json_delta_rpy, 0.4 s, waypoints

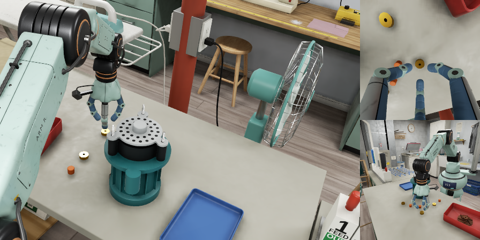R 617 -47 59, 1 0 -100, 99 15 1, 37, tips 0 -27 146, 23 14 146, -23 14 146. Base. Camera -286 -227 733, 82 -4 -58, 4 -99 13

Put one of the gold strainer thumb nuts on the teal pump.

{"arm": {"position": {"x": 0.0, "y": -0.5, "z": -25.7}, "rotation": {"roll": 0.0, "pitch": 0.0, "yaw": -0.1}, "grip": 0.24, "thumb": {"thumb_x": 0.0, "thumb_y": 1.9, "thumb_z": -0.5}, "index": {"index_x": -2.0, "index_y": -1.9, "index_z": -0.6}, "middle": {"middle_x": 2.6, "middle_y": -1.9, "middle_z": -0.6}}, "base": {"forward": 0.0, "left": 0.2, "turn_left": 0.0}}
